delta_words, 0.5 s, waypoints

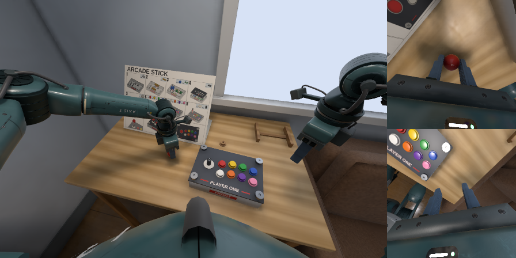R 287 313 236, 0 100 1, 79 0 62, 45. L -91 484 368, 0 100 0, 35 0 -94, 33. Base. Camera 513, 0 69 72, 100 0 0

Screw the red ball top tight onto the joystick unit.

R right 0 L right 62 up 64 near 34 ccw 30 close 13 B500500500
